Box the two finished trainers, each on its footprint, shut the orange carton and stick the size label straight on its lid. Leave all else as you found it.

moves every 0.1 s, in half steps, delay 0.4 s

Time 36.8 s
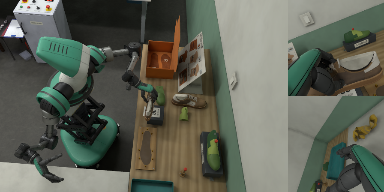C555 R406804347599496512513531406096t515488623i521606624m504606625r487607622l472604602e360869412 L523823464525589463404529506029t517476624i522434625m504431625r487429621l473416610e496810566

B500511514
B500524529
B500537544
B499548557
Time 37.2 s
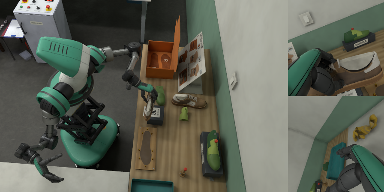C555 R407804347599496512513531406096t515488623i521606624m504606625r487607622l472604602e360869413 L523823464525590463404529506029t516476624i522434625m504431625r488428622l473416610e496810566

B498555567
B497559572
B497560572
B498558570
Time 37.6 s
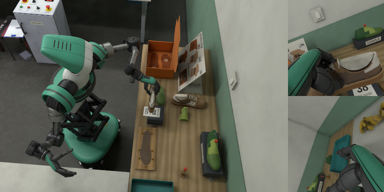C555 R429804361597496523523531408096t515488623i521606624m504606625r487607622l472604602e376869421 L532823490528590466404529495029t516476624i522434625m504431625r488428622l473416610e493810589

Lt500458481m501511497r501507498 B499552563
B499543553
B499532539
B500519524
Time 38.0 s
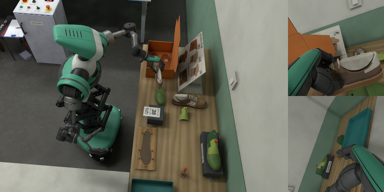C555 R464803394591496542541531414096t515488623i521606624m504606625r487607622l472604602e400869442 L540823540535590472407529477029t516476624i522434625m504431625r488428622l473416610e483810629

hold
hold
hold
hold
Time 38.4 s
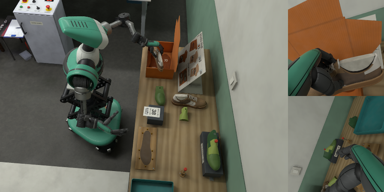C555 R482803417585496552551531419096t515488623i521606624m504606625r487607622l472604602e413869456 L539823571538589476410528466029t515476624i522434625m504431625r488428622l473416610e472810651

hold
hold
hold
hold
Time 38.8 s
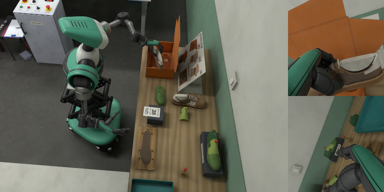C555 R482804415585496552551531420096t515488623i521606624m504606625r487607622l472604602e413869456 L540823570538590476410529466029t515476624i522434625m504431625r488428622l473416610e472810652

L505498507500504500500
L513500518500510500500
L526502533500516500500
L536506543499522502500t503458481i498521493m501511496
